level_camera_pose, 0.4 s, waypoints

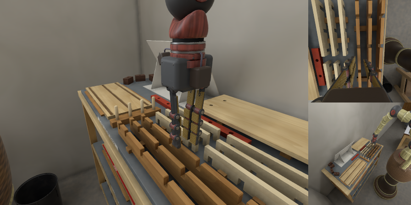R 61 220 323, 0 100 0, -85 0 -52, 28. Base. Camera 321, -1 38 92, 100 3 0
R515555331500600500415500448028 B500500500

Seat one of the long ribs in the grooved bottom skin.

R516565331500600500414500448028
